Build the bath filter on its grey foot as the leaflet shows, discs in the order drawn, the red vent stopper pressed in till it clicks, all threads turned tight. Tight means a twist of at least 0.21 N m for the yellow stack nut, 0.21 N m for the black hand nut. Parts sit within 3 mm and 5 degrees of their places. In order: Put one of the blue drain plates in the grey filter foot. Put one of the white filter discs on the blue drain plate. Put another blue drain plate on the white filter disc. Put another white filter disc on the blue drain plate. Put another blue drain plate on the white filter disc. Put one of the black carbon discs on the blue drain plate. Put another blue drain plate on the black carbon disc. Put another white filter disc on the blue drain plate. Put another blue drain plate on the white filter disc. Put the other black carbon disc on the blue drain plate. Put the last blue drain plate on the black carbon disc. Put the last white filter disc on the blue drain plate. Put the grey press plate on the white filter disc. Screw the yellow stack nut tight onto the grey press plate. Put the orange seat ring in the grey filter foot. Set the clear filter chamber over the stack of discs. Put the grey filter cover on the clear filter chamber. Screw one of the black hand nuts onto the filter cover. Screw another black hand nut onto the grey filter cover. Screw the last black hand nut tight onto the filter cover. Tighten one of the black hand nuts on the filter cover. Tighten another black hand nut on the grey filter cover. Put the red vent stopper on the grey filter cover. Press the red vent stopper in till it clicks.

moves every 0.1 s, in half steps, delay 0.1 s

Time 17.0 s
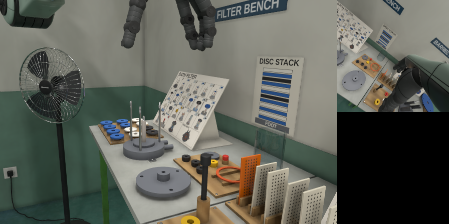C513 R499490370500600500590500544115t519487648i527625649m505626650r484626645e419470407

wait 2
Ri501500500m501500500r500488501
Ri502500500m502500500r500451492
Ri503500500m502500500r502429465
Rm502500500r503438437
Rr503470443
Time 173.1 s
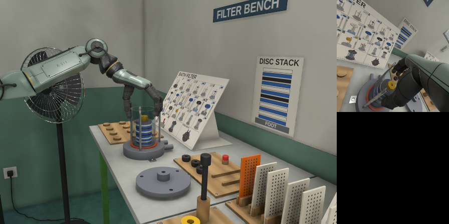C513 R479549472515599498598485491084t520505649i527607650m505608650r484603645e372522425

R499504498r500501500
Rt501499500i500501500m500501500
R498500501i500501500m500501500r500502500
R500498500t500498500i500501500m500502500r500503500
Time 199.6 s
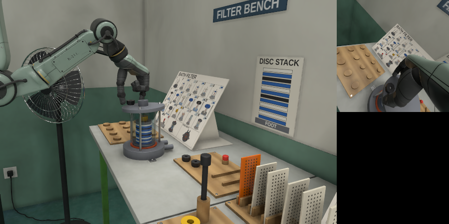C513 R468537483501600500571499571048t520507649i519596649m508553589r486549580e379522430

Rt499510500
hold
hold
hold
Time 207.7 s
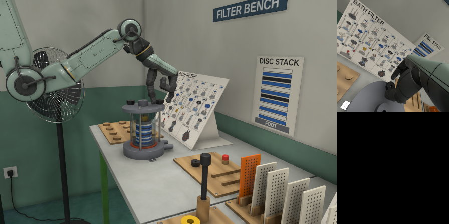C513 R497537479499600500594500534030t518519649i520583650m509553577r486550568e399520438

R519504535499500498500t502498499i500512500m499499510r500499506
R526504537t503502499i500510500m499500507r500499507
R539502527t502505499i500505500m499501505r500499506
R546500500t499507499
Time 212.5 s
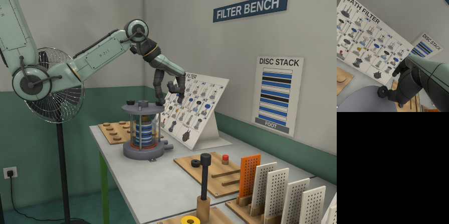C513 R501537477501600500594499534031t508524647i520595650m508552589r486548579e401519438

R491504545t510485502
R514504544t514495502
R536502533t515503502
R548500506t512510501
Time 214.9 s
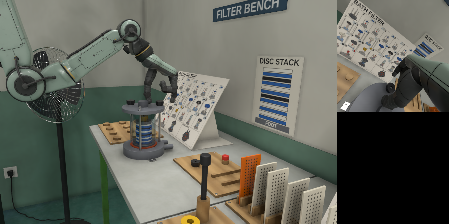C513 R496538479500600500594500533046t521508648i520595650m508552589r486548579e398520437

Rt498501501i500499500
R503480492500498500500t498504501i500496500
R510456483500494500500t498507501i500492500
R529466460500484500500t499511500i500495500
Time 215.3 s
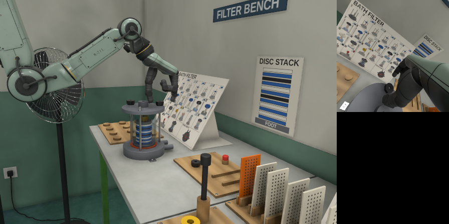C513 R497533477500600500593500536040t520513649i520592650m508552589r486548579e400519438

R546498435500476500500t500512500i500495500
R554528423501472502500t500511500i500495500
R552546422500472500500t500501500
R550554427500474500500t500498500i499500500
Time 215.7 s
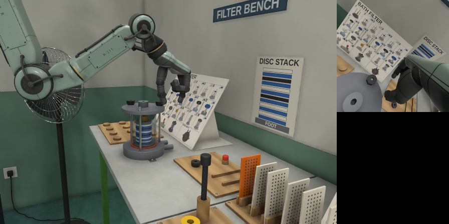C513 R508537462500600500584500554025t519525649i520586650m508552589r486548579e408518433

R547560430500474500500t501500500i500499500
R546564433499476498500t500502500i500498500
R543570436499478498500t500508499i501492499m500500499r500500499
R540574440499478498500t500502500i500499500m500500501r500500501
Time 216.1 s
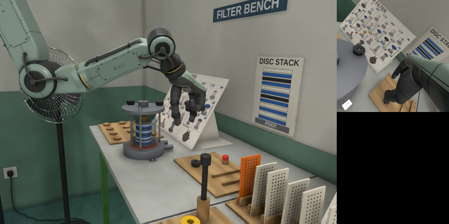C513 R517552447500600500572500569023t520525649i520584650m508552589r486548579e416515428

R536578446499480498500t500501500m500500501
R526576463499488498500t500500501r500500501
R513566479499494498500
R503540492499496498500t500501500
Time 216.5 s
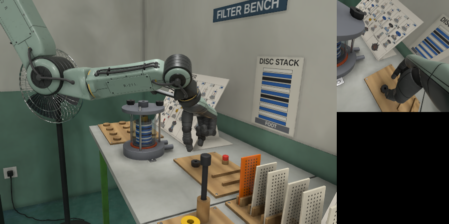C513 R523568438500600500564500577022t520527649i520584650m508552590r486548580e423512424

R499514498
hold
hold
hold
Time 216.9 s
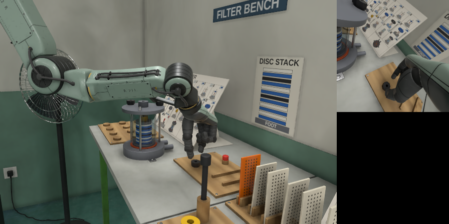C513 R523570437501600500564500577021t520528649i520585650m508552590r486548580e423512424

hold
R501500502
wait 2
R500518500
R500536500501502502500
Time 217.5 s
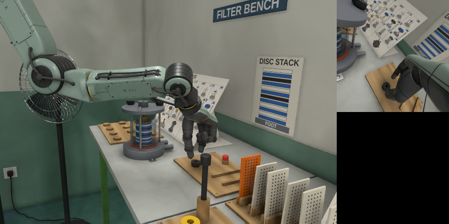C513 R523572438501600500564500577021t520528649i520585650m508552590r486548580e423512424

R500540500
R500532500t500502500i500498500
R499518498t500505500i500495500
R500506500t500509500i501491500
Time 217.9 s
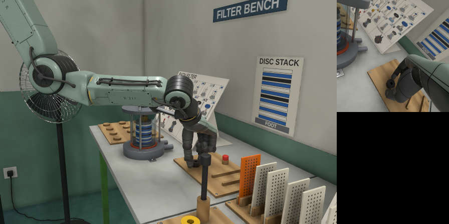C513 R523579438499600500564500576019t520530649i520583650m508552590r486548580e424511424

R500502500t500504500i500498500
R500502500t500505499i500495499m500500499r500500499
Rt500509497i501490497m500500496r500500496
R500494500t501515496i502484496
R498466501m500500496r500500496
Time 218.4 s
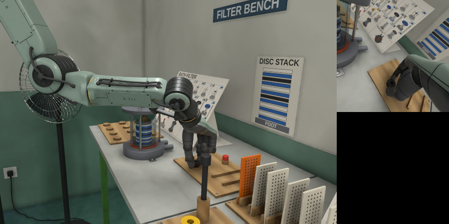C513 R523579438500600500565500576011t519535648i520578650m508552588r486548578e423512424

R494438502500502500500m500500496r500500497
R479424507500508500500m500500496r500500497
R466422512500514500500m500500496r500500497
R455424517501518502500m500500496r500501497
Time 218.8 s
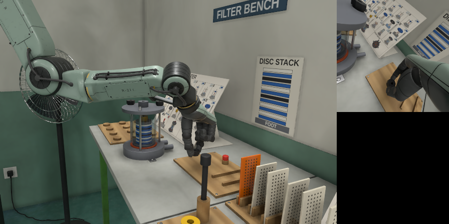C513 R520565439500600500568500573011t519535648i521577650m508552583r486548574e417514425

R446428521499522503500
R438432524499524503500m500500496r500501497
R431432527501526502500
R425432529501530502500m500501497r500501497
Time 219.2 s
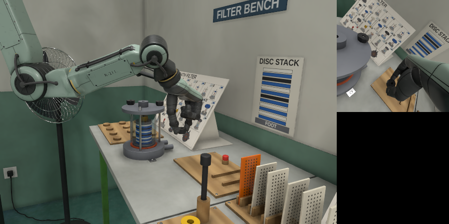C513 R508549443500600500579500561011t519535648i521577650m508553578r486550570e404519428

R419436530501532502500
R415438531501534502500
R414444532501536502500m500501499r500501499
R417458530499534503500
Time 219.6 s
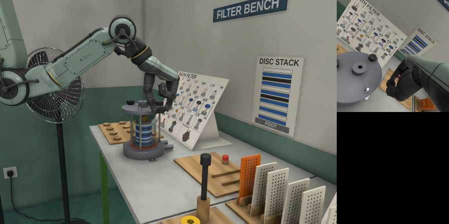C513 R490535450501600500592499539011t519535648i521577650m508554576r486550568e388521431

R435488525499526503500
R457512516501516502500
R480512509501508502500
R494504502
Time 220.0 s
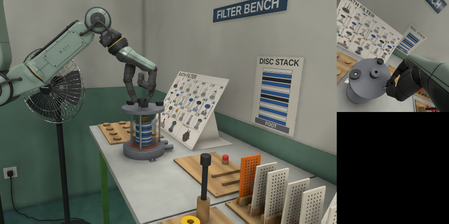C513 R478533455500600500598500522012t519535648i521577650m508554575r486551568e378522430

hold
hold
R500500500
R501506502
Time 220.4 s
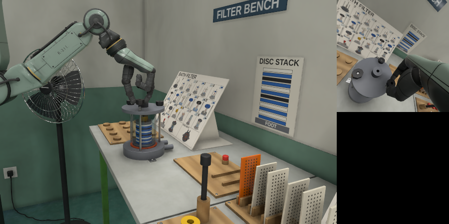C513 R478533455500600500598500522012t519535648i521577650m508554575r486551568e378522430

R501510502
R501512502
R500512500
R500512500
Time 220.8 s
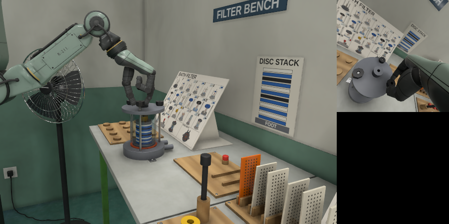C513 R478535455500600500598500522012t519535648i521577650m508554575r486551568e377522430

R500510500
R500508500
R500506500
Rt503515496i502487496
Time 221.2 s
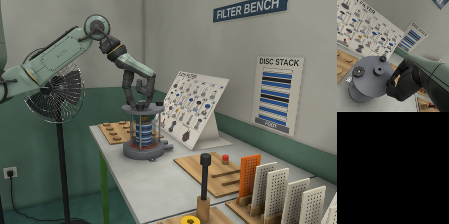C513 R478537455500600500598500522012t519534648i521577650m508554575r486551568e376522430

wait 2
R503502501t502511498i501491498
R505502502498498501500t500503499i500497499
R508502503t499500500i500501500
R510504502500500500500t500500499
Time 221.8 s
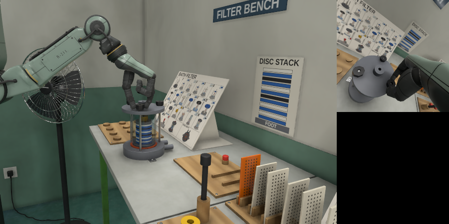C513 R478537455500600500597501522013t519533649i521576650m508554575r486551568e377522430

R510504502i500502500
R512502503t501502499i500502500
R521502504t501501500i500504500
R530502509t501499500i499507500m500499505r500499504
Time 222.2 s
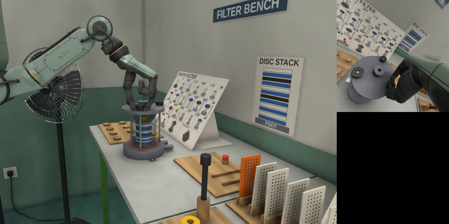C513 R480538456499600500597501522021t519526649i521578650m508554575r486551568e379522430

R526502521t501498499i499510500m500499507r500499506
R523504534t502500499i499512500m500500507r500499506
R532504534t503502499i499511500m500500507r500499507
R542502523t503506499m500500506r500499506
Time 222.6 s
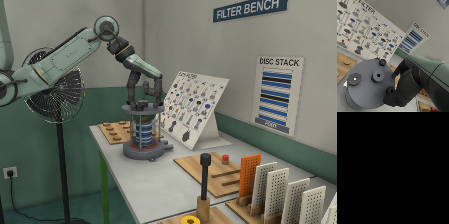C513 R484538460499600500597501522042t520511649i520590650m508554582r486550574e385522432

R547498498t499508499m500499506r500499505
R541498470t497508499
R517498454t495506500
R490500450t493501500
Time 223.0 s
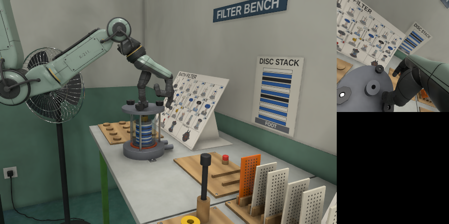C513 R493538459499600500598501522033t524521648i519595650m508553589r486549579e391521432

R466502466t494496501
R456502488t495493501
R459502511t499491501
R471502529t502491501
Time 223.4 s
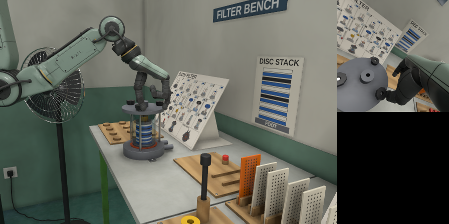C513 R486538453500600500598500522032t514522648i519595650m508553589r486549579e383522431

R487500540t506492501
R503500542t510497501
R524500536t511503501
R541500524t509508501
